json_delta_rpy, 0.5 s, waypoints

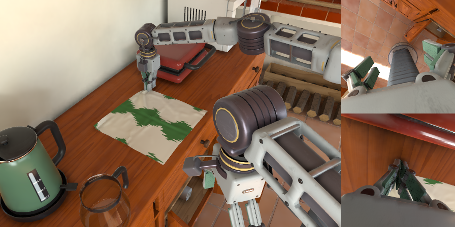R 504 -825 18, -1 0 -100, -67 74 0, 2. L 505 -55 244, 0 0 -100, 0 -100 0, 112. Camera 684 208 732, -20 -74 -64, -97 25 0

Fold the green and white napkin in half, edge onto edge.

{"right": {"position": {"x": -0.1, "y": -0.2, "z": -1.5}, "rotation": {"roll": -0.1, "pitch": 0.1, "yaw": 0.0}, "grip": 0.04}, "left": {"position": {"x": 0.0, "y": -0.3, "z": 0.0}}}
